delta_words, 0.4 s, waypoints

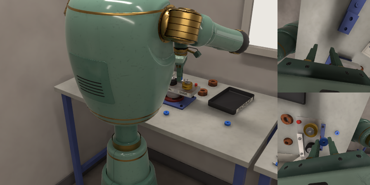R 181 625 1359, 0 100 -1, -31 -1 -95, 27. L -56 687 1447, 0 100 0, 51 0 86, 40. Base. Camera 798, -1 46 89, 100 3 0

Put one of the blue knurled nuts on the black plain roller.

R left 21 up 6 away 68 ccw 32 close 27 L right 0 B500500500
